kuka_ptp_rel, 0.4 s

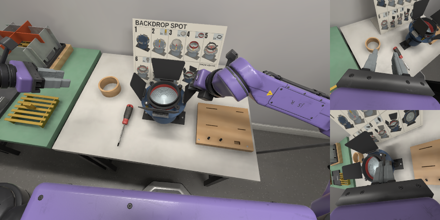R joints 73 50 112 132 33 92 62, 470 -67 993, 53 34 -78, -5 -90 -42, 5. L joints 79 109 103 120 111 58 -60, 453 382 1012, 55 -53 -65, -69 -72 0, 42. Torso joints 710. Base. Head 4 59. Camera 118 5 1410, 51 4 -86, 8 -100 0

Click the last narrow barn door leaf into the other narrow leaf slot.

R: PTP_REL {A1 -1.98, A2 0.09, A3 -0.71, A4 -0.11, A5 -1.69, A6 -1.40, A7 0.47}
R: GRIP(0.0)
L: PTP_REL {A1 -0.06, A2 -0.26, A3 -0.01, A4 -0.22, A5 -0.08, A6 0.01, A7 0.05}
